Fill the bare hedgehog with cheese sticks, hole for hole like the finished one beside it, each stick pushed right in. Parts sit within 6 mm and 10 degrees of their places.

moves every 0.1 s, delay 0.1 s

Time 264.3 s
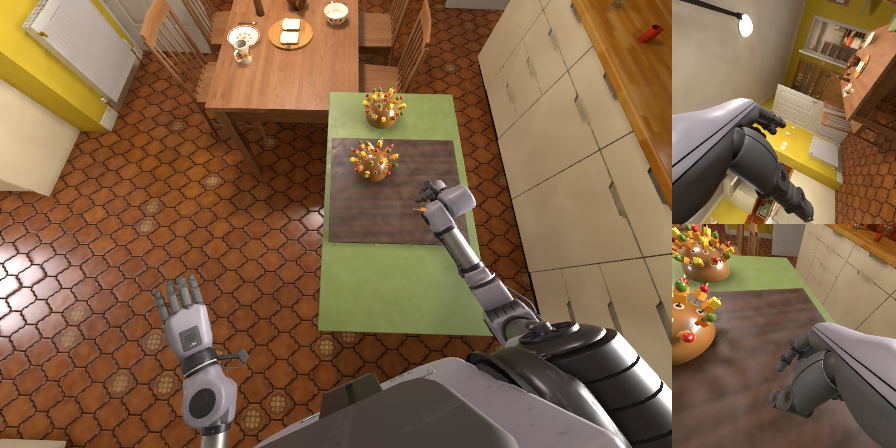C572 R577689338458590509559520578014t515526624i522567625m505543574r489540566l473537559e605637234 L407644250437561549499562422096t515512623i526395624m505394625r484394622l460398603e443622128

R527518486507487510500
R522514489507490509500
R518511492507492508500
R511507495504496505500
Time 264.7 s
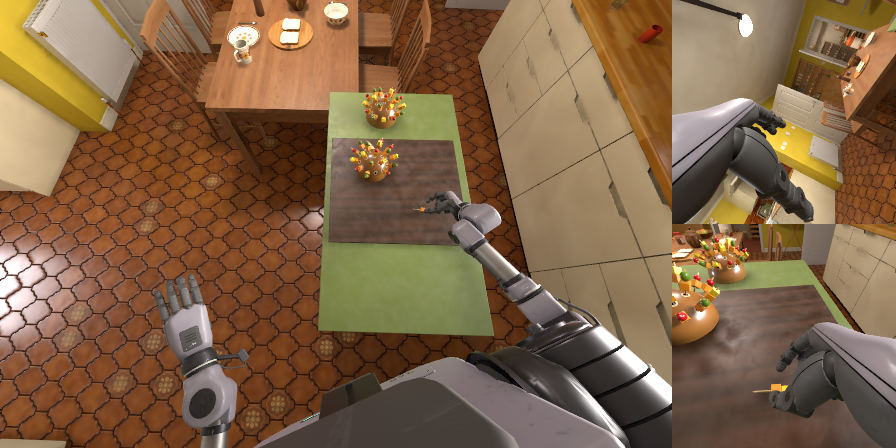C572 R586695333444582510542518589014t515526624i522567625m505543574r489540566l473537559e620625230 L408644250437561549499562422096t515512623i526395624m505394625r484394622l460398603e443622128

hold
R500500501500500500500
R500500501
hold
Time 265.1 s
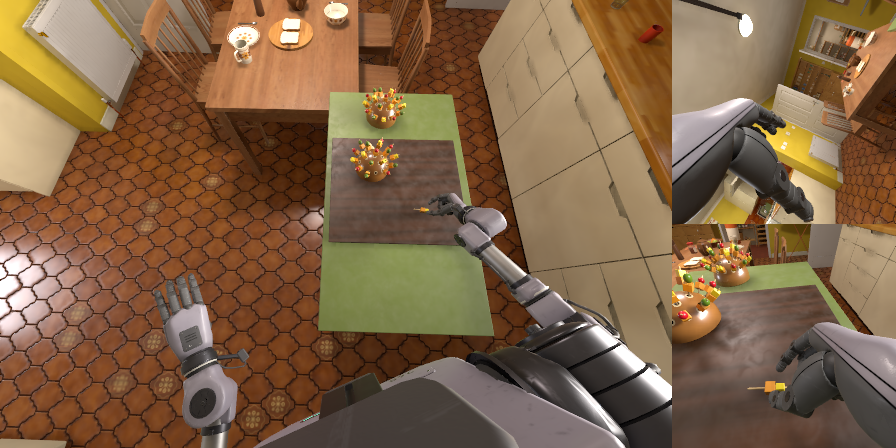C572 R587696332443581510541518590014t515526624i522567625m505543574r489540566l473537559e621624230 L407644250437561549499562422096t515512623i526395624m505394625r484394622l460398603e443623128

R500502500
R498507501
R496513502500499499500
R494515502
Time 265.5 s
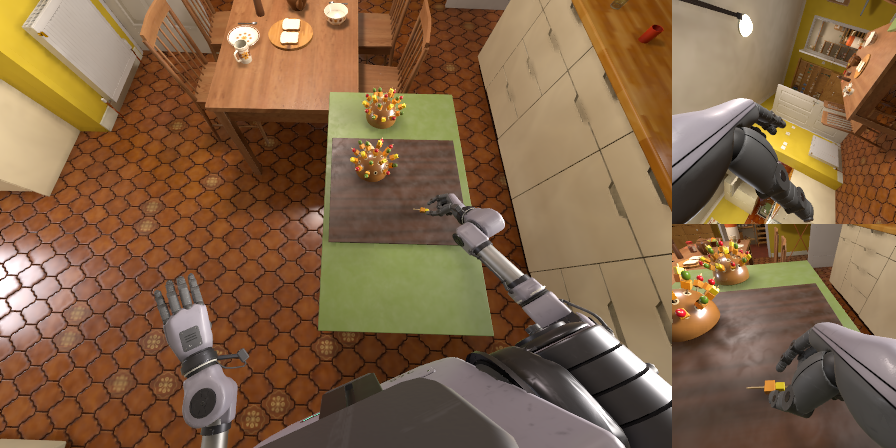C572 R586699333443582510540518590014t515526624i522567625m505543574r489540566l473537559e618627230 L407644250437560549499562422096t515512623i526395624m505394625r484394622l460398603e443623128

R494512501t500502500
R496507500t500505500i499496500
R499504500t500505500
Rt500505500
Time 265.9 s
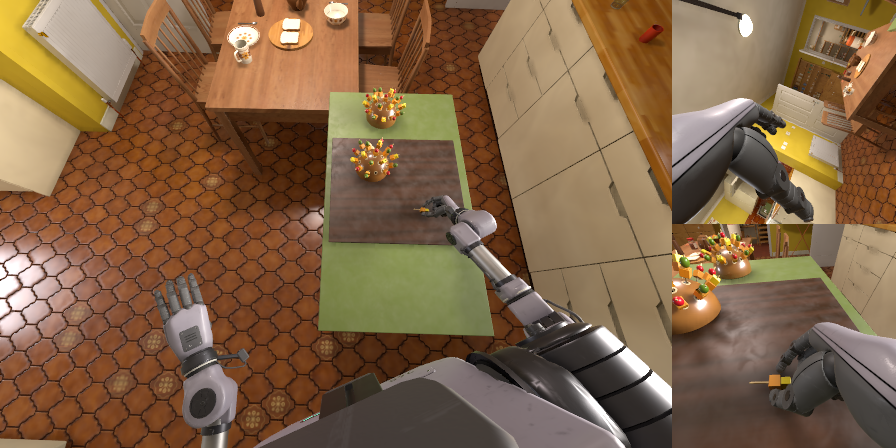C572 R584703333444582509540518590009t515530624i522564625m505543574r489540566l473537559e614631230 L408644250437560549499562422096t515512623i526395624m505394625r484394622l460398603e443623128

R500501501t500504500i499496500
R500501500t500504500
R500501500t500504500i499496500
Rt500501500i500499500
R500499500t501510496i499490496m500500499r500500499l500500499
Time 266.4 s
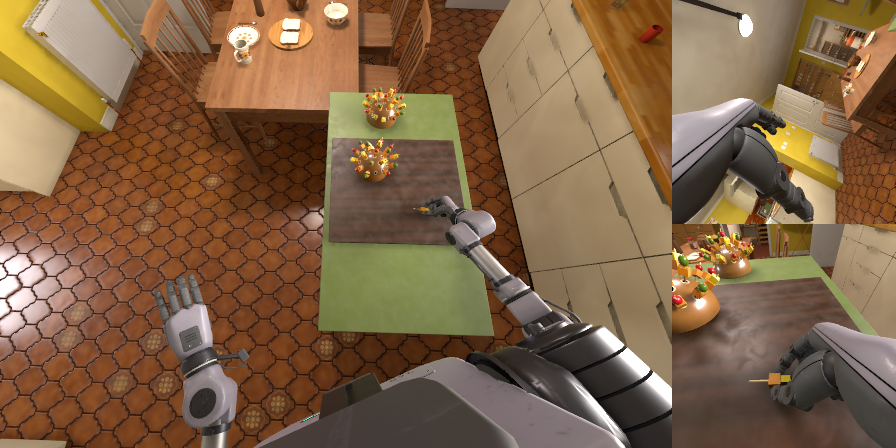C572 R585703333444582509540517590004t515533625i522561626m505543574r489540566l473537559e614631230 L408644250437560549499562422096t515512623i526395624m505394625r484394622l460398603e443623128

R500495500t502520492i498481492m500500497r500500497l500500497
R500491500t503526489i498476488
R498491502497503501500t504518494i499483493m500500497r500500497
R496494504492506502500t504509498i499491497m500500497r500500497l500500498
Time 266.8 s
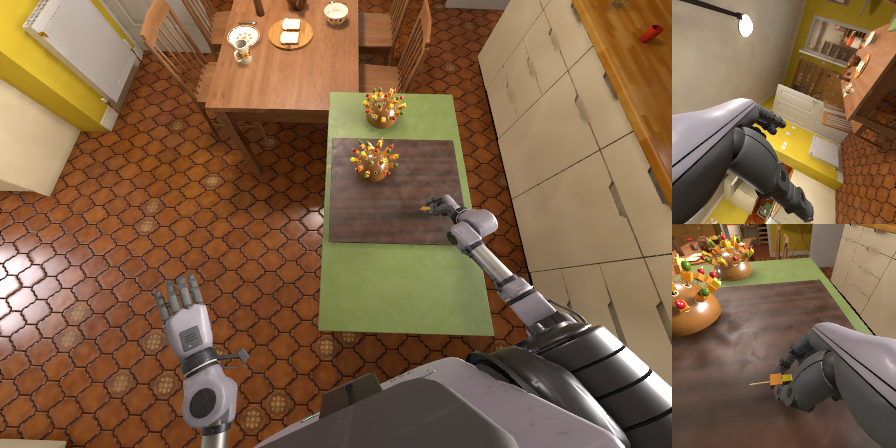C572 R584700333443582509542519589000t512536623i521559625m505544571r489540563l473537557e615630230 L408644250437561549499562422096t515512623i526395624m505394625r484394622l460398603e443623128

R493495506489509504500t505509498m500500497l500500498
R492495507488511505500m500500497r500500497l500500498
R490496507487512505500t504510497m500500497l500501498
R489497507487512505500m500500497r500501497l500501498
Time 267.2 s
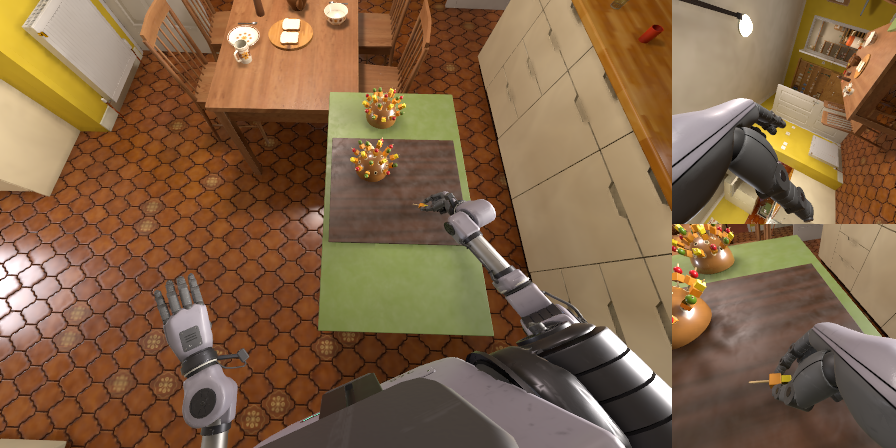C572 R581698336439579504553537576002t514535624i522559625m505544567r489540559l473538554e612632236 L408644250437560549499562422096t515512623i526395624m505394625r484394622l460398603e443623128

R488497507487512506500t503512496i499489496m500500497l500501498
R488497508487513507500t502510496i499490496r500501498l500501498
R487497508487513506500m500501498r500501498
R487497507488512506500l500501499
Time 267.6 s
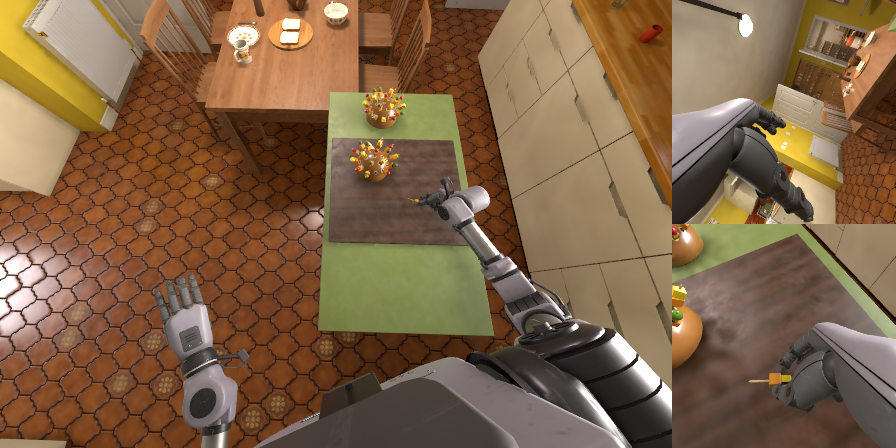C572 R575697339432573502561556556002t514535624i522559625m505544564r488542557l473539552e607635243 L408644250437560549499562422096t515512623i526395624m505394625r484394622l460398603e443623128

R486496507488513507500
R486496507488513507500
R486497507487512507500
R486497507487511508500
